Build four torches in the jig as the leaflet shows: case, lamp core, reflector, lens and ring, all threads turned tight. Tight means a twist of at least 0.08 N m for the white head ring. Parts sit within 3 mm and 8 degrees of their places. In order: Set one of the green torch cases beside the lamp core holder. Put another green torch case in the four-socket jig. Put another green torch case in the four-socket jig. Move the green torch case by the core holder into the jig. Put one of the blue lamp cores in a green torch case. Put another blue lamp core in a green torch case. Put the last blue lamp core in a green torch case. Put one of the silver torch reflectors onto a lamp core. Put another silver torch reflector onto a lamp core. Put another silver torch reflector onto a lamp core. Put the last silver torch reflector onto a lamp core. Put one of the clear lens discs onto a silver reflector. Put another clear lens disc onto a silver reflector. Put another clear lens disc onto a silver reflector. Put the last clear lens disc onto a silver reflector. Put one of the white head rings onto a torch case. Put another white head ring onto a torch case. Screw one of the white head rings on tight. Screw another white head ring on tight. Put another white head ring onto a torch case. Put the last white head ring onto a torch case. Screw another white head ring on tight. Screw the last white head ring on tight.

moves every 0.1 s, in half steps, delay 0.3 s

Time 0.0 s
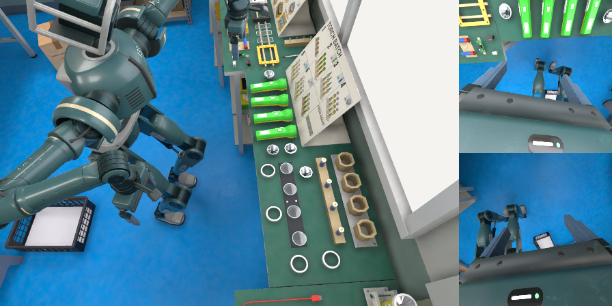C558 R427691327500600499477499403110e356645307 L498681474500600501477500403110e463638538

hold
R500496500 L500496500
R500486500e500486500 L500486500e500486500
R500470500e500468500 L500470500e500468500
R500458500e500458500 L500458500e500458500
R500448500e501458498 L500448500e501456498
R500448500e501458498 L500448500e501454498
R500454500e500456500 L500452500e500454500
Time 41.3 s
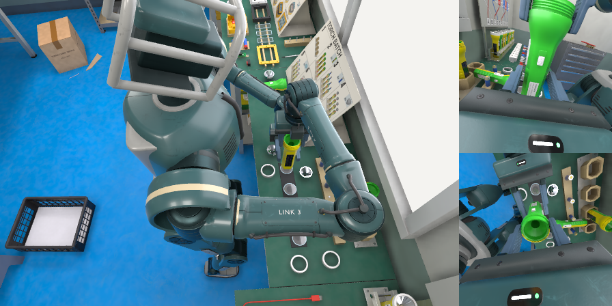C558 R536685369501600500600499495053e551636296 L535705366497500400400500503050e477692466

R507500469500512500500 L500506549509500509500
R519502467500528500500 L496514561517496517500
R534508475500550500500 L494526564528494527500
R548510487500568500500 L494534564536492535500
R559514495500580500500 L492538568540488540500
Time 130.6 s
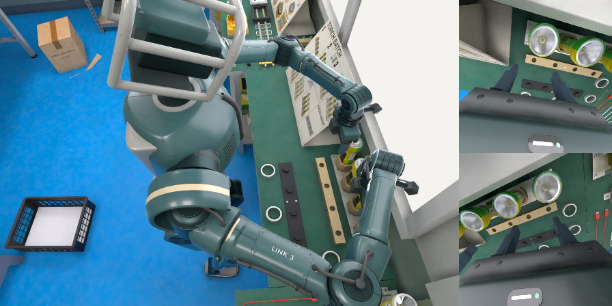C558 R576703324505600498483499401067e540640259 L571710382505600501505500400068e532664446

R425582436497536493500 L394564494500500493500
R427590437497536493500 L394564494500500493500e461540514
R429588438497534493500 L395564493500500493500e461540510
R431582442499532494500 L401560494500500493500e462540502
R438574449499528494500 L411552494502500494500e464538499
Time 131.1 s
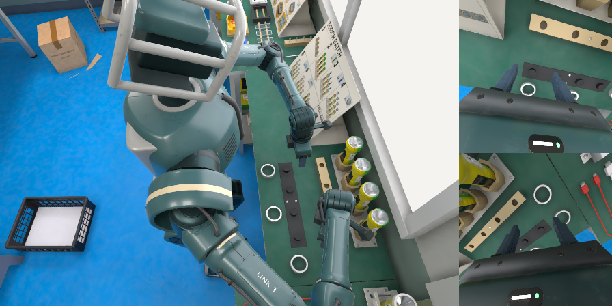C558 R553724304511599492449499414067e525646242 L539729380513599501505500400068e521676453

R455552463498520496500 L437538495501500496500e473528496
R474532477498512499500 L463522496
R490514490 L483510500
R497504498500502500500
hold
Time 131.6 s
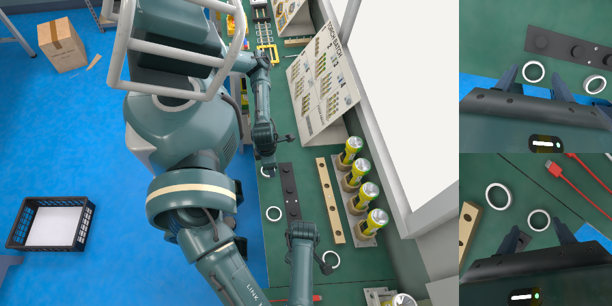C558 R541738294513599489433500425067e514652236 L522739379517598501505500400068e513685453

hold
hold
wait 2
R500510500 L500512500
R502522501 L500524500
R502532501 L500532500
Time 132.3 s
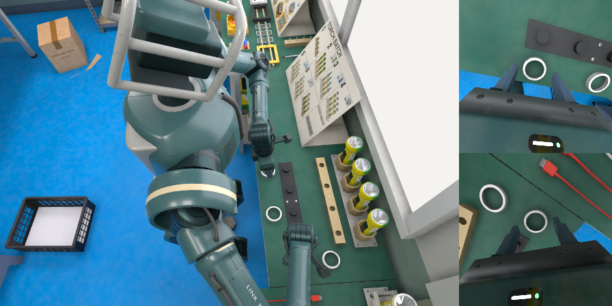C558 R541739294513599489433500426067e514652236 L522740379517599501505500400068e513685453

R503534500 L500534500
R501528498 L500528500
R500518500 L500518500
L500508500
R500502500
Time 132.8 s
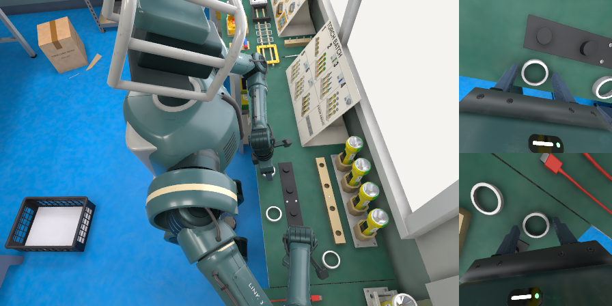C558 R541746294513599489433500426067e515655238 L522747379517599501505500400068e511687453

hold
R500500500498500499481 L500500500498500499481
hold
hold
L500500500
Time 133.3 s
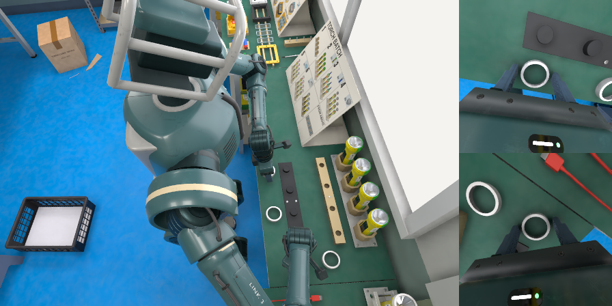C558 R541747294513598488433500426062e516656238 L522748379517598501505500400063e510687453

hold
R500500500500500500494 L500500500500500500493
L500500500500500500504
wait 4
R500488500 L500488500
R503474502500498500500 L504474501
R514456512501490498500 L519456501501496498500
R527444528501480498500 L538442502501492498500e529476496
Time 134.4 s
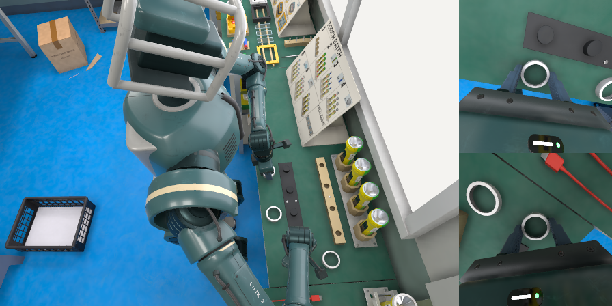C558 R541747294513598488433500426054e516656238 L521748379517598500505500400054e510687453

R546434547500468497500 L564432503502488497500
R558432563499456494500 L584430505502486497500
R566432570499452494500 L594432505502484497500
R567432571499450494500 L596432506502482494500
R569432573500450493500 L596430506502482494500
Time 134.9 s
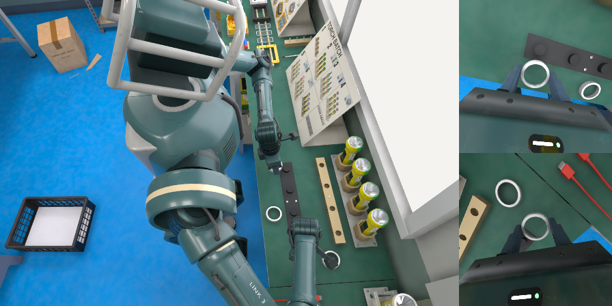C558 R548733301517598491448501415054e521650241 L532734379519598503512500401054e517681453

R569432573500450493500e547462545 L596430506502482494500e541458483
R567432571500450493500 L597430504502482494500e542456478
R569434573500450493500 L597432504502482494500e539458476
R574442569500450493500 L599442506502484494500
R578452562500450493500 L603454506503484492500
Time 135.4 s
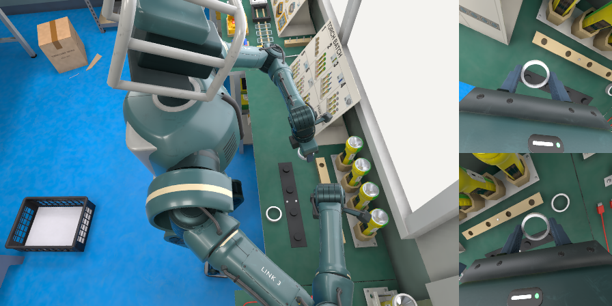C558 R569713323526597501497502400054e535642252 L561713381523597508530501405054e528671448

R582470550499454494500 L599472506502484494500
R578488538501460496500 L589488506502486494500
R559496524501472496500 L565498504501490496500
R534500514501484496500 L538502502
R514500505 L516500501500498497500
